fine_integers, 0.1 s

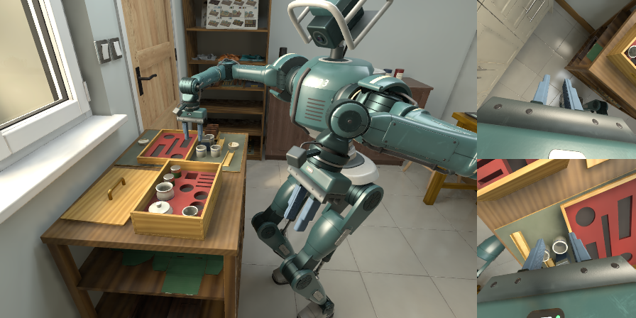R 435 -292 128, 0 0 -100, 81 -58 0, 47. L 387 378 232, 34 0 -94, -1 -100 -1, 26. Base. Camera 638 694 578, -33 -81 -49, -93 37 1
43536,-29192,12845,-27910,-14362,-45,4741,38692,37771,23164,-30899,127,-5441,2639,0,0,0

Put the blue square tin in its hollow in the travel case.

40725,-32966,12545,-26865,-16290,86,5041,38684,37766,23173,-30888,125,-5439,2639,-11,-5,2
